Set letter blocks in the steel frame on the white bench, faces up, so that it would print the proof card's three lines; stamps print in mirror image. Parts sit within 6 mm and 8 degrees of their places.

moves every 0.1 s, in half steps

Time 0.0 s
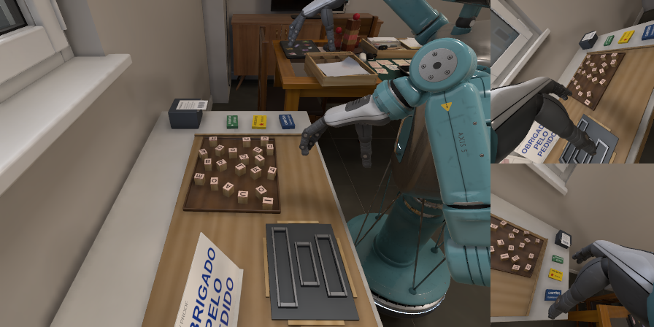C539 R545554447500600500409500542096t515488623i521606624m504606625e603518500 L544580354500600500591500458096t515512623i521394624m504394625e587587303

hold
Lm500502500
Li498500500m500519499
Li496500500m500544485
Li495500500m501556462
Li496500500m502544456
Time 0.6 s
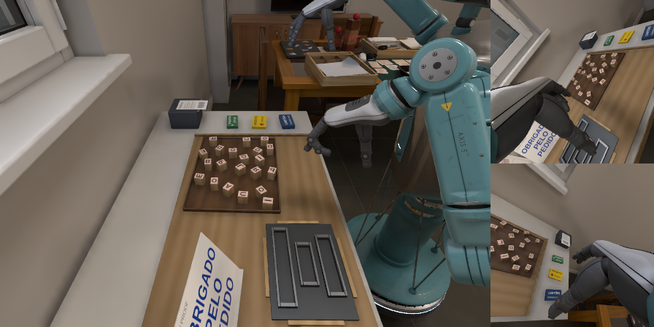C539 R545554447500600500409500542096t515488623i521606624m504606625e603518500 L544580354500600500591500458077t515512623i517394624m505446602e587587303

Lm502520467
hold
Lm500502493
Lm500500495
B505499497
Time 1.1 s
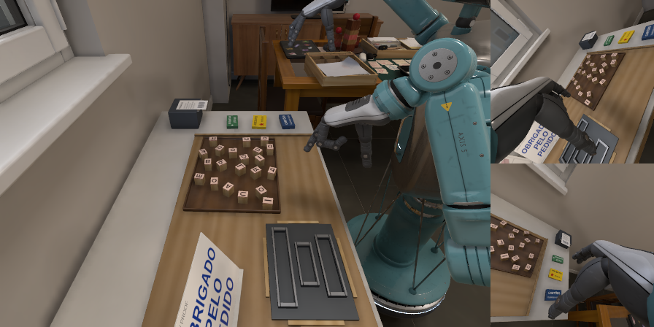C539 R545554447500600500409500542096t515488623i521606624m504606625e603518500 L544580354500600500591500458072t515512623i516395624m506457575e587587303

B517495490
B532491480
B544488473
B549487470
B547487472
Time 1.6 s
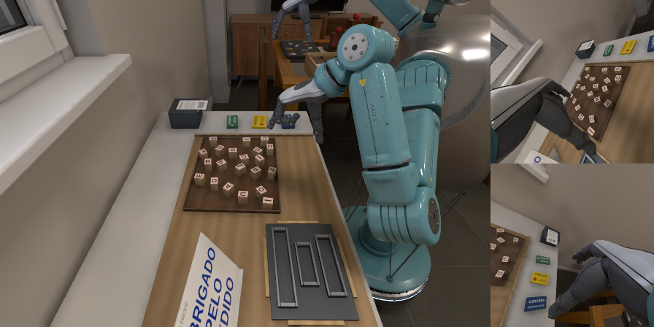C539 R532554471500600500413500550096t515488623i521606624m504606625e596518516 L523580378500600500587500450072t515512623i516395624m506456574e565587321

B537489478
B523494486
hold
hold
hold
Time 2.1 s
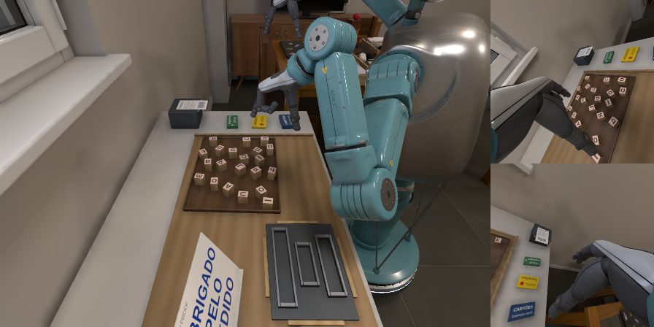C539 R528553481500600500415500553096t515488623i521606624m504606625e592518527 L516580388500600500585500447072t515512623i516395624m506456574e552587333

hold
hold
hold
hold
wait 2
R501492498e501494498 L501492498e497496501
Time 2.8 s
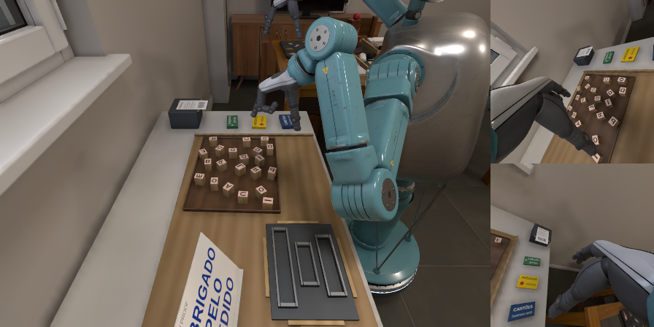C539 R528554481500600500415500553096t515488623i521606624m504606625e592518527 L516580389500600500585500447072t515512623i516395624m506456574e553587333

R503478499e504484495 L503480499e497486503
R505462498e509470493 L503464499e497470503
R503450497501500503500e512460492 L503452499e496456500
R501442498e513454488 L503442499e494446498
R500446500500500500500e513456488 L500446500502500501500e499448497
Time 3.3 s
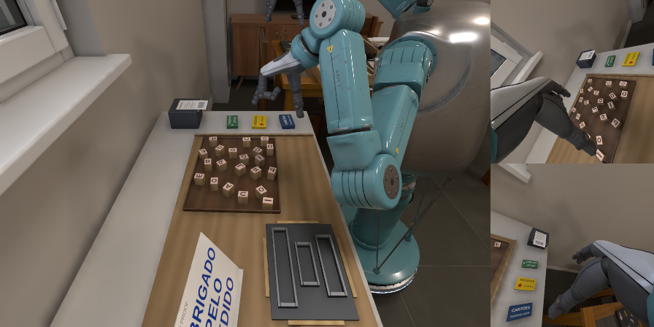C539 R529543480499600501415499553096t515488623i521606624m504606625e594509524 L516570388500600500585500447072t515512623i516395624m506456574e551578333

R500456500e510460491 L499454502e503456497
R500462500e510462491 L499458502e503456497
R499462502e509462493 L500460500e503458497
R499462502e509464493 L500462500e503458499
R497462501e507464492 L498462499e500460500
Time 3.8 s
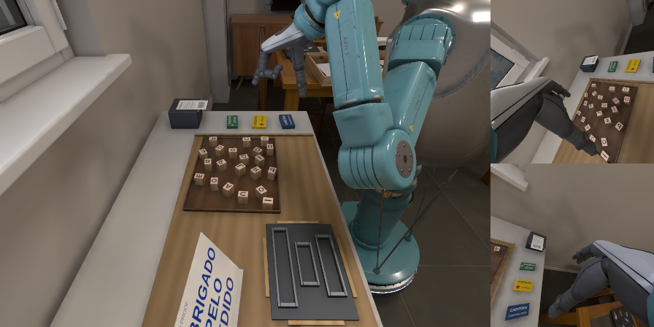C539 R529531481499600500415499553096t515488623i521606624m504606625e597499522 L516558388500600501585501447072t515512623i516395624m506456574e552566332

R497466501e506466491 L497464501498500499500e500462500
R497476501e504468495 L497474501e506470502
R497490501498500499500 Le505488504
hold
R497502501
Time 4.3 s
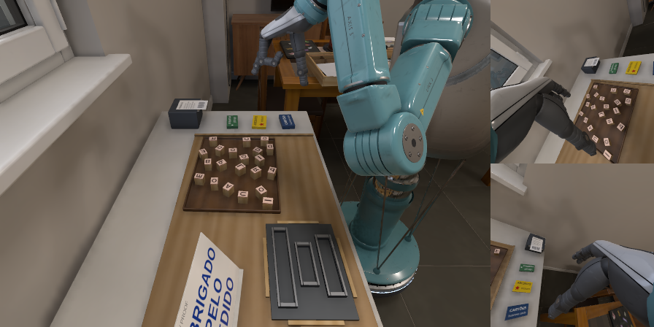C539 R528527481500600500415500553096t515488623i521606624m504606625e598493521 L516553388500600500585500447072t515512623i516395624m506456574e552560333

hold
hold
L500504500500502500500t500498501i500507502
L496514500500506500500t500493501i500513501e512508496
L489532500500514500500t500488501i500516501e527516491
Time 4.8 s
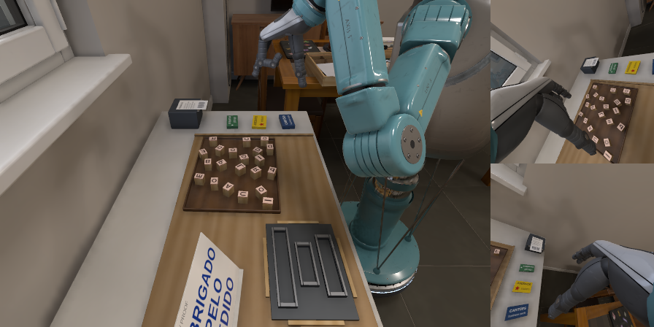C539 R528526481500600500415500553096t515488623i521606624m504606625e598493521 L516554389500600500584500446069t515512623i516398625m506456574e553561333

L482548497500522500500t500487501i500512500e537522489
L471562497500526500500t500489501i500511500e536532495
L459568495502530501500i500513500e529534503
L452572496502532501500t500497498i500512500
L448574495499532502500t500493499i500505500
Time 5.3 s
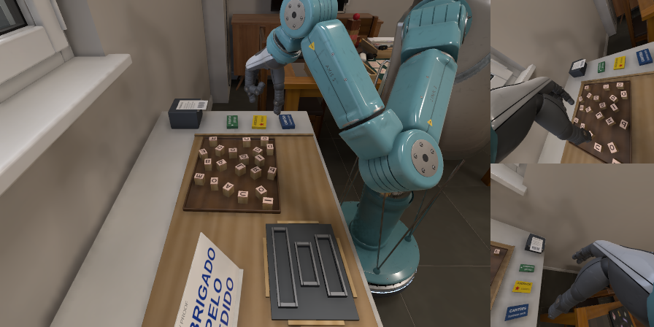C539 R528526481500600500415500553096t515488623i521606624m504606625e598493521 L507570388501600501568500426042t515496625i516422625m506456574e561568332

L445572493499532502500t500491499i500503500
L445572493500530500500t500489500e489512513
L444570495499530502500t499500500e481508516
L444572495499532502500t500492499i500512498m500500498
L444572495499532502500t500499500i500501500m500501500
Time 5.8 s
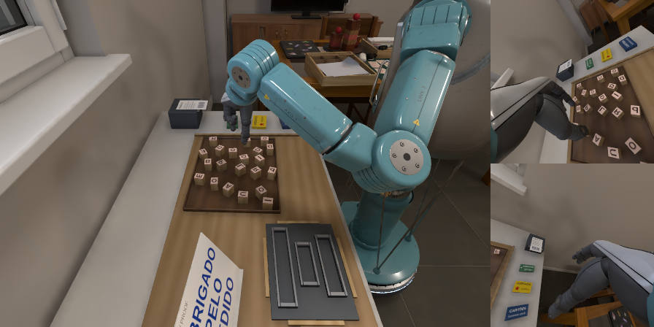C539 R528526481500600500415500553096t515488623i521606624m504606625e598493521 L492590386501600500544500410031t515487624i516426625m506456574e558570335

L444572495501532503500t500495500
L446570494501532503500t500497501m500500501
L453570494499532502500t500497500i499498500
L461570495499530502500
L471572497500528500500
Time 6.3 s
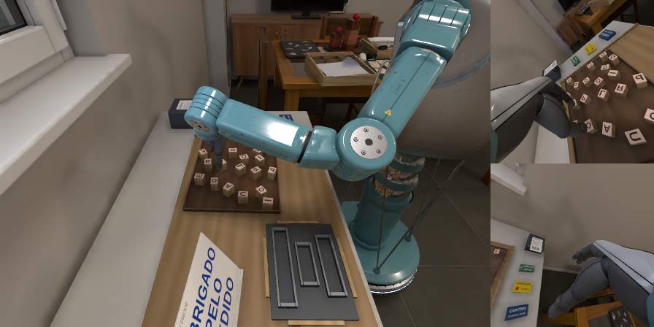C539 R528526481500600500415500553096t515488623i521606624m504606625e598493521 L480607385500600500519500402025t515481625i515426625m506457574e547569342

L481568499500520500500
L489558500499514502500
L496538499
L500520500
L500508500
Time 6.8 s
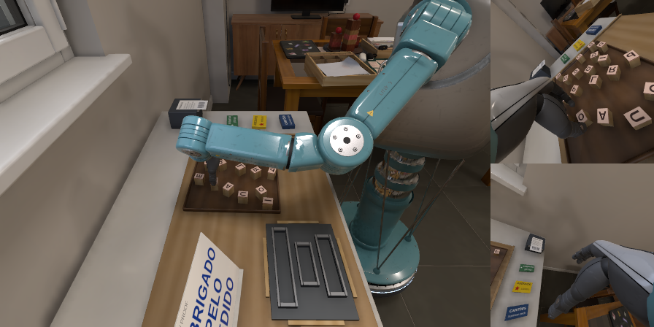C539 R528526481500600500415500553096t515488623i521606624m504606625e598493521 L476622385500600501505501400025t515481624i515426625m506457574e543573349

hold
hold
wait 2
L499508497t500498500i500502500
L499520497t500495500i500505500
L498526499
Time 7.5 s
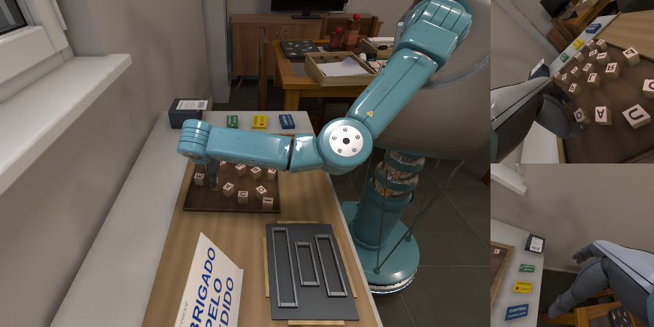C539 R528526481500600500415500553096t515488623i521606624m504606625e598493521 L476624385500600500505500400023t515480624i515427625m506457574e543573350

L500524500t500496500i500505500
L500516500t500496500i500505500
L500508500t500496500i500505500
Lt500496500i500505500
Lt500496500i500505500
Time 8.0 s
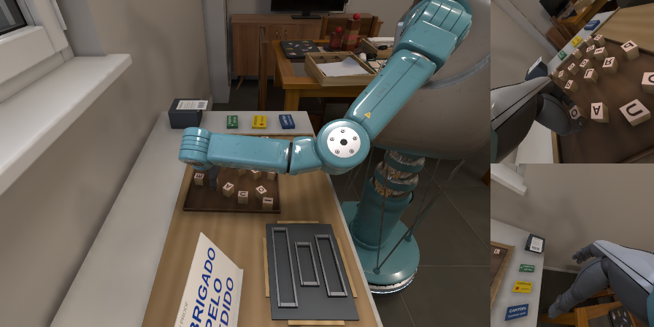C539 R528526481500600500415500553096t515488623i521606624m504606625e598493521 L476628385500600500505500400013t516474624i515434625m506457574e543574351

Lt500499500i500501500
L500498500t500497499i501504499m500500499
L500494500t500493498i501507498m500500497
L500484500t500491498i501509498
L503464497498498499500t500491498i501509498m500500497
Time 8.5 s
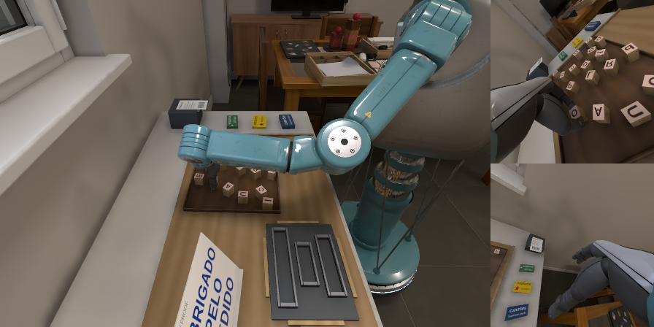C539 R528526481500600500415500553096t515488623i521606624m504606625e598493521 L476625385500600500505500400011t515472624i515436625m506456572e543574350

L508448490498490499500m500500497
L525446475500472500500t501491498m500500497
L541456460503456499500m500500497e575494430
L557472449503444499500e598514437
L562488441500438500500m500500497e613530454
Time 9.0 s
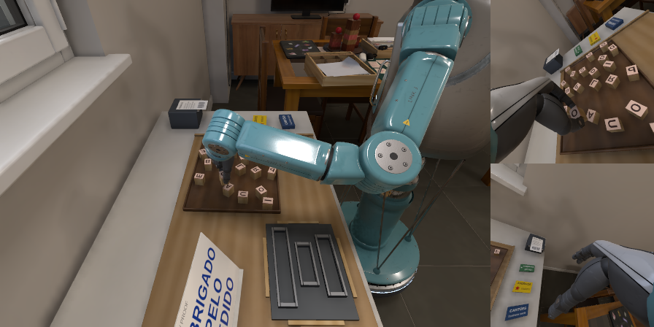C539 R528526481500600500415500553096t515488623i521606624m504606625e598493521 L485614375500600500539500408011t515472624i515436625m506456568e557572337

L568498432500432500500
L575500424500426500500
L579500419499424497500m500500497
L581500420499422497500
L578502423500422500500
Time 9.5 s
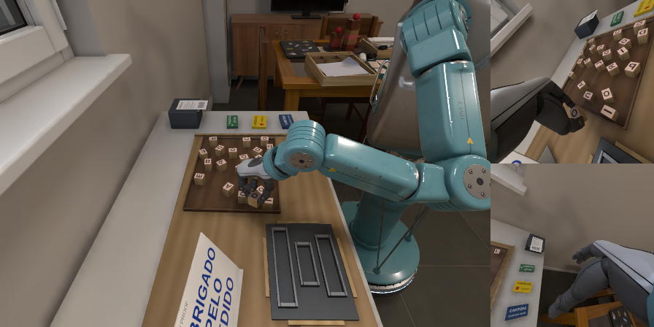C539 R528526481500600500415500553096t515488623i521606624m504606625e598493521 L506614355500600500589500454011t515472624i515436625m506456564e591581333

L575504424500424500500m500499499
L564510437501434498500
L548520454501450498500e557524540
L528522472498468499500
L513516488498486499500
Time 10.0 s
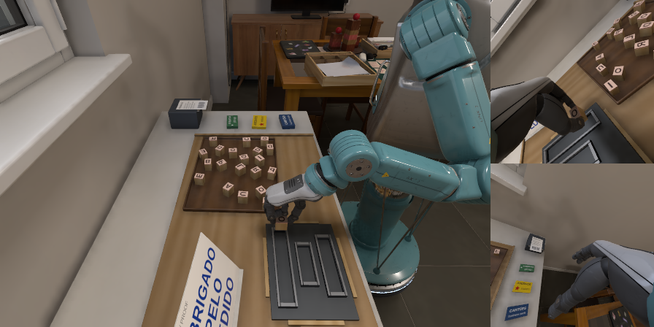C539 R528526481500600500415500553096t515488623i521606624m504606625e598493521 L518617342500600500600500499012t515472624i515436625m507455563e612587342

L503510499500496500500
hold
hold
L500500500
L500506500
L500514500
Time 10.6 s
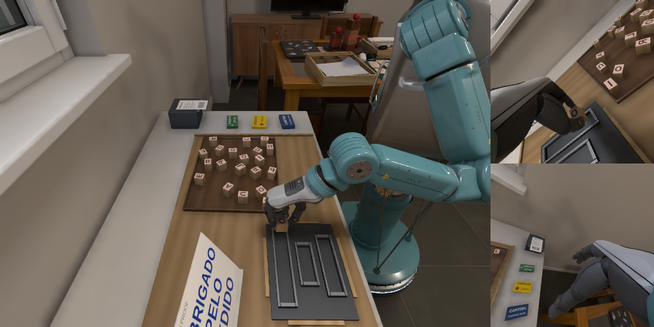C539 R528526481500600500415500553096t515488623i521606624m504606625e598493521 L519619342500600500600500500012t515472624i515436625m507455563e612588343

L499526502
L499534502
L499532502
L500524504
L500516504
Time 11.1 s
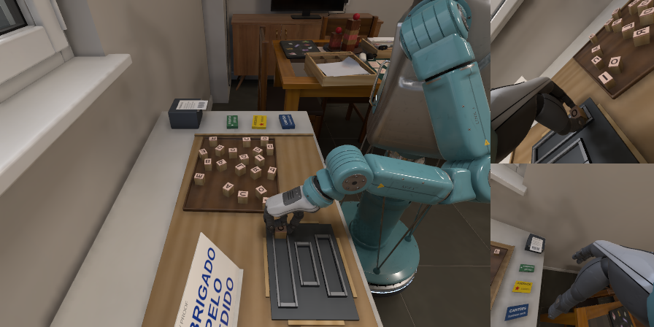C539 R528526481500600500415500553096t515488623i521606624m504606625e598493521 L518625343500600500600500500012t515472624i515436625m507455563e613590346

L501508503
L500504500
hold
hold
Lt502493498i501506498
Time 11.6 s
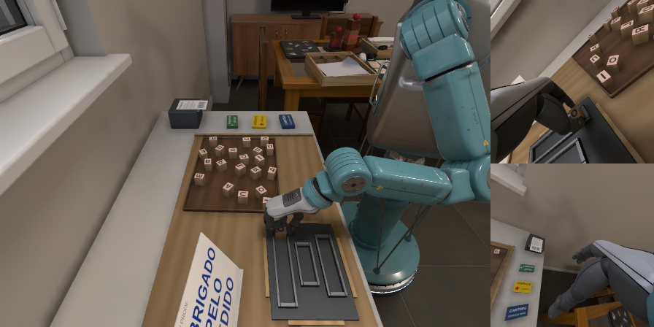C539 R528526481500600500415500553096t515488623i521606624m504606625e598493521 L518627343500600500600500500012t515472624i515436625m507455563e613590346

L500500500500498500500t500498500i500502500
Lt500501500i500499500
Lt499501500i500499500
Lt500502500i500498500
Lt500502500i500498500
L500494500t500505500i500494500m500500502
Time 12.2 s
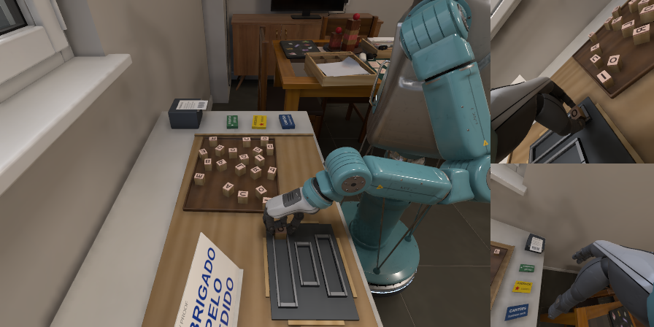C539 R528526481500600500415500553096t515488623i521606624m504606625e598493521 L518627343500600500600500500015t515475624i515433626m506455563e613590346

L497484501t500504500m500501505
L490468509500494500500m500500506
L477456519500484500500t500501500m500500506
L454458540500466500500m500500506
L432470559501450498500m500501505
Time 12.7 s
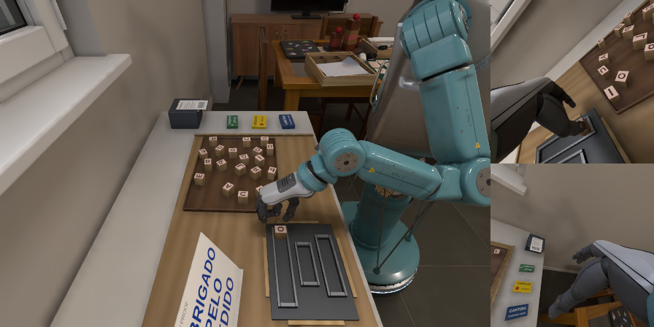C539 R528526481500600500415500553096t515488623i521606624m504606625e598493521 L514619347500600501599500513021t515479624i515428626m507456571e606592347

L416484572500438500500m500500502
L410494576500434500500m500500502
L407498577498432499500
L407498579498432499500
L407498579499432502500
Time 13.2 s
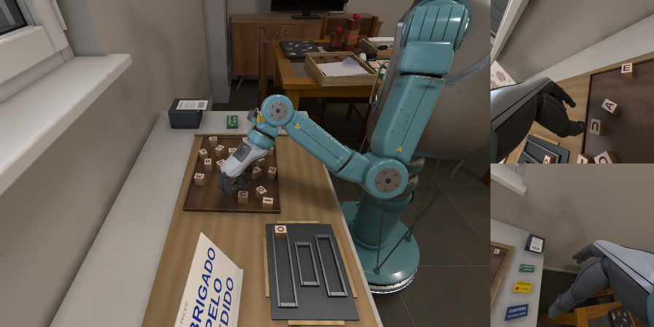C539 R528526481500600500415500553096t515488623i521606624m504606625e598493521 L490617367501600500575499567021t515479624i515428626m507456574e571601365

L407498579499432502500
L409500578499434502500
L414504576499438502500
L431514561499450502500
L451522543499464502500
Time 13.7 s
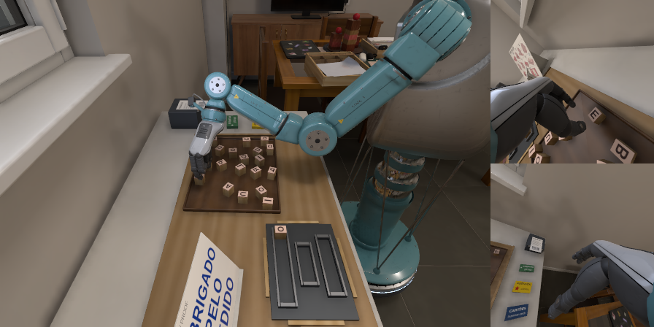C539 R528526481500600500415500553096t515488623i521606624m504606625e598493521 L468618387500600500527500596021t515479624i515428626m507456574e543591393

L474522522499480502500
L490516509
hold
hold
hold
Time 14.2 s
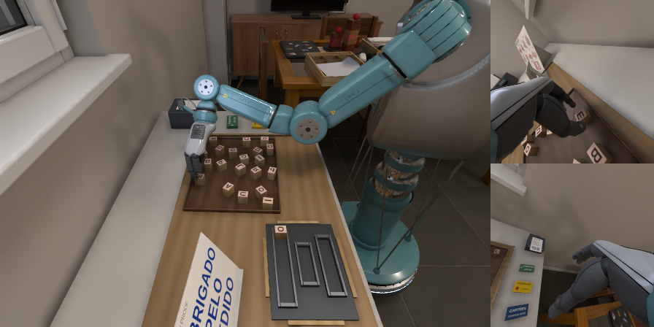C539 R528526481500600500415500553096t515488623i521606624m504606625e598493521 L464622390499600499518501598021t515479624i515428626m507456574e539588398

L501512498t500495500i500506500
L501522496
L501526498503500499500t500495500i500506500
L500524500t500496500i500506500
L500518500t500496500i500506500
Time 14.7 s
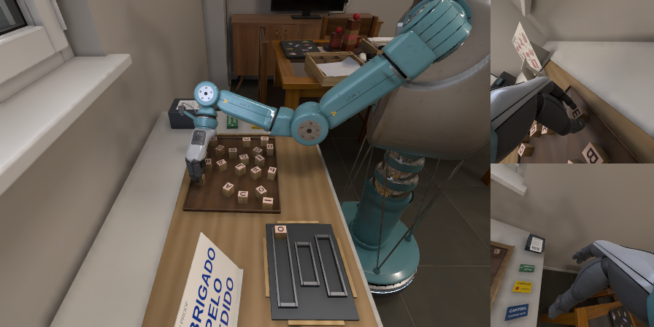C539 R528526481500600500415500553096t515488623i521606624m504606625e598493521 L465627390500600500518500598013t515473624i515435626m507456574e540589398

Lt500496500i500506500
Lt500496500i501506500
L500500500t500499500i500503499
Lt500496499i501506498m500500499
Lt500491497i501509496m500500497
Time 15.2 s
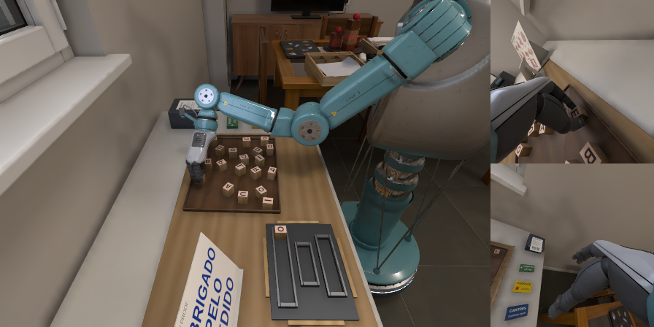C539 R528526481500600500415500553096t515488623i521606624m504606625e598493521 L465628390500600500518500598008t515472625i516440626m507456574e540589398

L500492500t501490497
L501482498t501489497i502509497m500500497
L501460496500504500500t501490498i501509498m500500497
L507442494500514500500m500500497
L521444485500536500500m500500497
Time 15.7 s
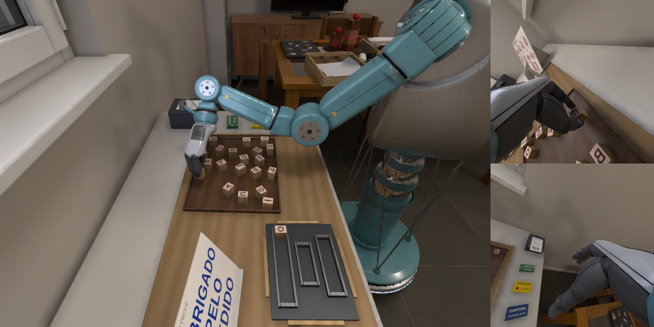C539 R528526481500600500415500553096t515488623i521606624m504606625e598493521 L465620389500600501522499597007t515470624i515440626m507456570e540589396

L540460470501556498500
L560480457501572498500m500500497e577548403
L574492448500580500500e597544385
L583498442500584500500
L584500439500584500500m500500497
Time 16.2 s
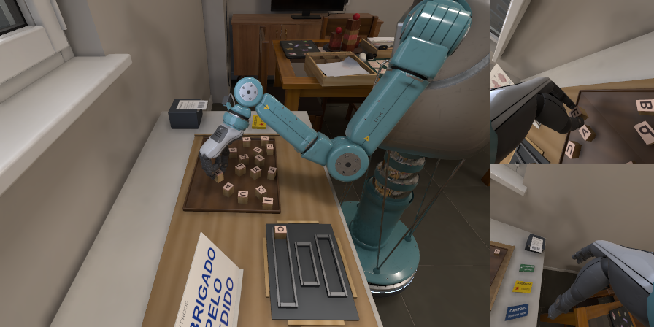C539 R528526481500600500415500553096t515488623i521606624m504606625e598493521 L481615377500600500577499564007t515470624i515440626m507456566e561600372

L584498439500584500500
L586498439501584498500
L586500439501584498500m500499498
L586502439501584498500
L586502439501584498500
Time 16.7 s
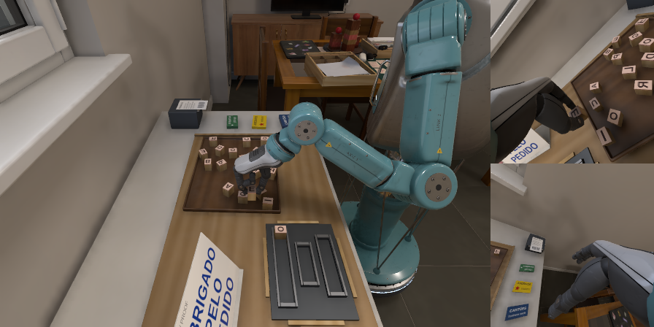C539 R528526481500600499415500553096t515488623i521606624m504606625e598493521 L502614363500600500600500500007t515470624i515440626m507455563e593594347

L586502439501584498500e581446446
L586500439501584498500e562450458
L585500441503586499500e544452464
L585500441503586499500e528452466
L584502440501586498500e514456469
